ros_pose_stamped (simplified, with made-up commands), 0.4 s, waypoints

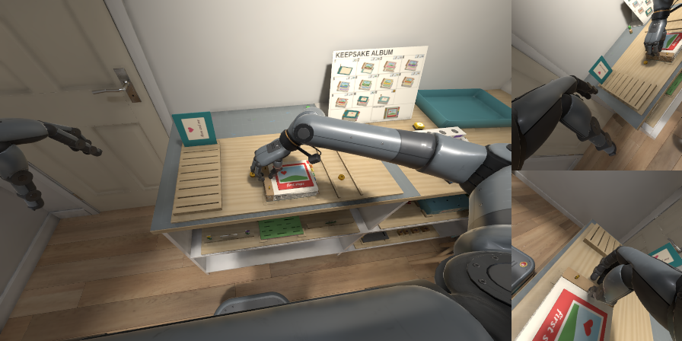R 487 -96 72, 0 2 -100, 3 100 2, 12, tips 17 32 124, 25 61 124, 6 61 124, -13 42 65. L 373 294 307, 0 1 -100, -94 34 0, 96, tips 17 13 122, 29 -106 123, 6 -107 125, -18 -107 121. Base. Head -8 52. Camera 125 -10 573, 61 -9 -79, -14 -99 0
right_pose: {position: {x: 0.4872, y: -0.0964, z: 0.0718}, orientation: {x: 0.015, y: 1.000, z: 0.008, w: 0.001}}
right_gripper: {position: 0.0122}
right_thumb: {thumb_x: 0.0165, thumb_y: 0.0325, thumb_z: 0.1235}
right_index: {index_x: 0.0248, index_y: 0.0611, index_z: 0.1241}
right_middle: {middle_x: 0.0056, middle_y: 0.0612, middle_z: 0.1243}
right_ring: {ring_x: -0.0133, ring_y: 0.0416, ring_z: 0.0653}
left_pose: {position: {x: 0.3726, y: 0.2945, z: 0.3069}, orientation: {x: -0.573, y: 0.820, z: 0.002, w: 0.002}}
left_gripper: {position: 0.0960}
left_thumb: {thumb_x: 0.0169, thumb_y: 0.0127, thumb_z: 0.1219}
left_index: {index_x: 0.0291, index_y: -0.1060, index_z: 0.1235}
left_middle: {middle_x: 0.0056, middle_y: -0.1070, middle_z: 0.1246}
left_ring: {ring_x: -0.0180, ring_y: -0.1070, ring_z: 0.1210}
base: {forward: 0.0000, left: 0.0000, turn_left: 0.000}
head: {pan: -0.139, tilt: 0.906}

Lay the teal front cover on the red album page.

right_pose: {position: {x: 0.5278, y: -0.0651, z: 0.1600}, orientation: {x: 0.240, y: 0.971, z: 0.003, w: 0.002}}
right_gripper: {position: 0.0135}
right_thumb: {thumb_x: 0.0164, thumb_y: 0.0318, thumb_z: 0.1237}
right_index: {index_x: 0.0253, index_y: 0.0617, index_z: 0.1242}
right_middle: {middle_x: 0.0056, middle_y: 0.0619, middle_z: 0.1244}
right_ring: {ring_x: -0.0133, ring_y: 0.0408, ring_z: 0.0663}
left_pose: {position: {x: 0.3725, y: 0.2943, z: 0.3069}, orientation: {x: -0.573, y: 0.820, z: 0.002, w: 0.002}}
left_thumb: {thumb_x: 0.0168, thumb_y: 0.0126, thumb_z: 0.1220}
left_middle: {middle_x: 0.0056, middle_y: -0.1069, middle_z: 0.1246}
